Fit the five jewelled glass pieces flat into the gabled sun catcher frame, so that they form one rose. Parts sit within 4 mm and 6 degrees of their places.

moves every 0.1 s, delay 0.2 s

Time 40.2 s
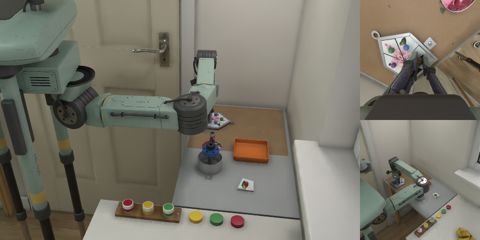C533 R521714585500600500418500443011e505655496

R500501500
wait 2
R500500500500500500510
R500499500500500500509
hold
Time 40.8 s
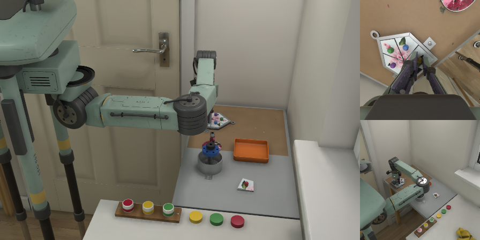C533 R521715585500600500418500443012e505655496

hold
hold
R500499500
R500494500
R500485499
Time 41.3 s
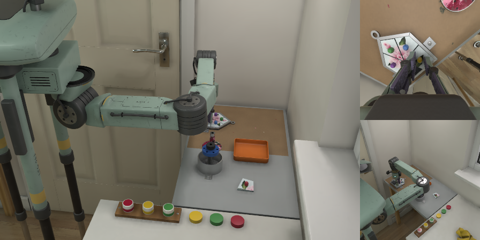C533 R521714585500600500418500443020e505655496

R502469495e498489497
R504457488500500500518
R509456473
R513464458
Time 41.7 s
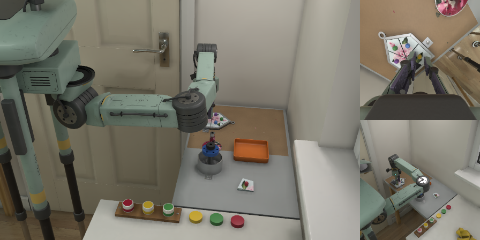C533 R521702583501600500418501443020e504650494

R517477446
R519487441e477490456
R520493439e474487458
R520494438e473492460
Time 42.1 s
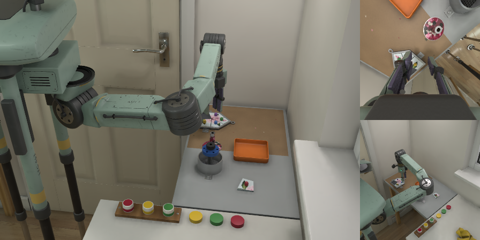C533 R528691562501600500418501443038e496645478

R520495438e475499465
R520496438
R520495439
R519495440e475490477
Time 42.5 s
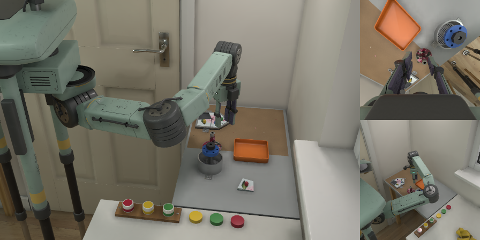C533 R538689533500600501418501443038e485644463

R520496439e476487481
R519499440e481496484
R518511445500500500500e485507485
R515524454
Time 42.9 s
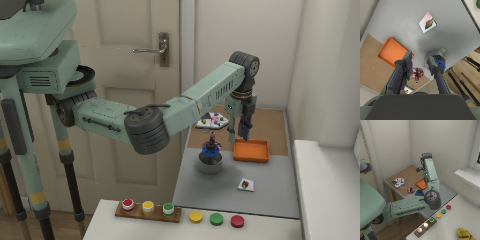C533 R545687510500600500418500443038e476641454

R510532468
R505533484
R502525495
R501517499
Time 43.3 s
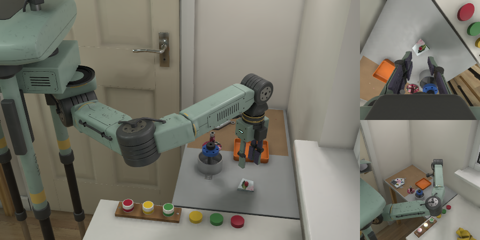C533 R550699496500600501418500443038e473648449

hold
R500502501
hold
R500500500
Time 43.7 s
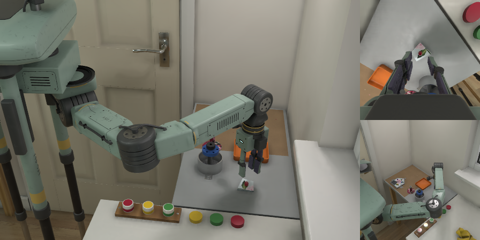C533 R550704495500600500418500443038e473650449

hold
hold
hold
R500500499
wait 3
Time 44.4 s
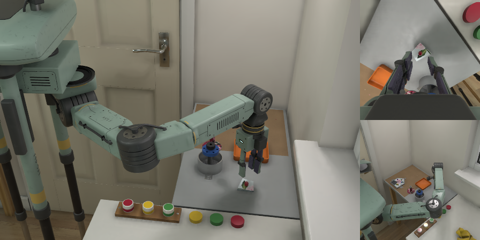C533 R550704495500600500418500443038e472650449

R499508501500499500483
R499516501
R499523500
R500525500
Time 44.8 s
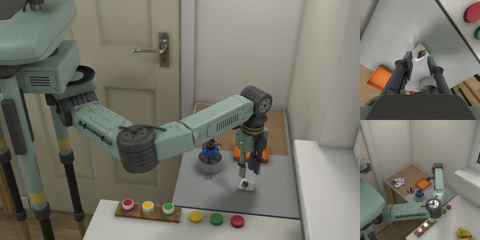C533 R550708495500600500418500443026e472651449

R500521500
R500513501
R500506500
hold
